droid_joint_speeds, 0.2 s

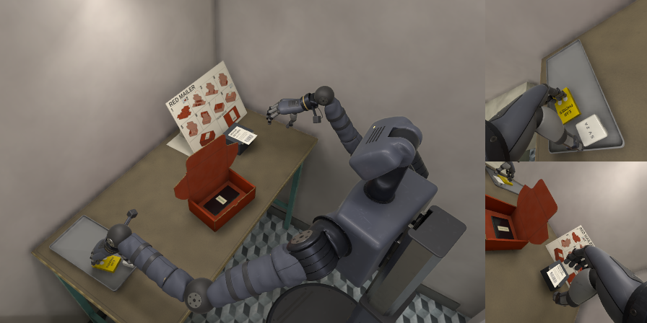R joints 41 29 -10 111 53 -89 -16, 579 -199 1072, 31 5 -95, 67 69 26, 63, tips 15 8 125, 21 86 125, 4 86 125, -12 86 122, -27 88 109. L joints 40 48 -16 60 37 -70 22, 601 575 864, -11 -8 -99, -83 -54 14, 96, tips 15 9 124, 21 -102 125, 4 -103 125, -13 -103 122, -28 -102 104. Torso joints 703. Base. Camera -137 668 2019, 50 -47 -73, -67 -75 2

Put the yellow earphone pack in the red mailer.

[-0.01, 0.01, 0.01, 0.01, 0.01, 0.00, 0.00, 0.35, 0.000, 0.000, 0.000, 0.000, 0.000, 0.000, 0.000, 0.000, 0.000, 0.000, 0.000, 0.000, 0.000, 0.000, 0.000, 0.12, 0.01, 0.01, -0.05, -0.07, 0.10, -0.04, 0.00, 0.000, 0.000, 0.000, 0.000, 0.000, 0.000, 0.000, 0.006, 0.000, 0.000, 0.000, 0.000, 0.000, 0.000, 0.000, 0.000, 0.000, 0.000, 0.00]
